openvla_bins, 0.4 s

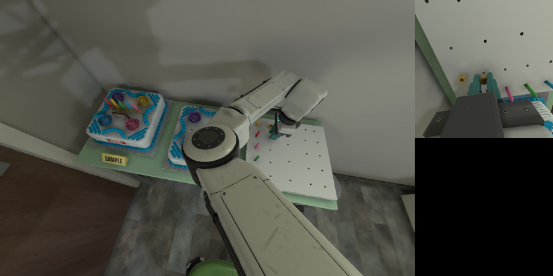R 272 -15 611, 0 44 90, -18 88 -43, 17. Base. Head 10 64. Camera 579, 0 -44 -90

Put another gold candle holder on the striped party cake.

93 106 87 128 128 128 40 128 128 128 128 128
